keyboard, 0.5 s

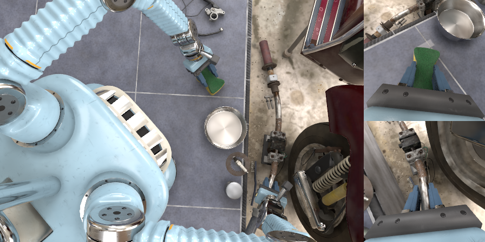R 326 1127 -102, 25 87 43, 92 -8 -39, 24. L 102 1074 279, 42 80 -44, -73 0 -69, 41. Camera 1101, 0 99 11, 100 0 0

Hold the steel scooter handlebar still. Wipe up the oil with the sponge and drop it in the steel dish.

R> x24 L> d2 r12 s4 x3
